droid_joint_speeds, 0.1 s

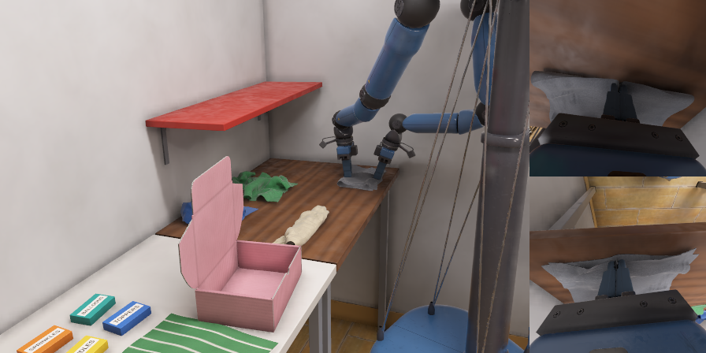R joints -12 -16 102 5 -67 -15, 390 -130 18, 30 14 -94, -45 89 -1, 5. L joints -34 36 35 5 -75 -126, 501 -88 15, -10 -4 -99, 37 -93 0, 4. Torso joints 782. Base. Camera -588 1535 642, 66 -69 -31, -73 -68 -5

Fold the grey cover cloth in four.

[-0.02, 0.02, 0.02, -0.02, -0.04, 0.03, 0.80, 0.00, 0.00, 0.00, 0.00, 0.00, 0.00, 0.97, 0.000, 0.000, 0.000, 0.00]
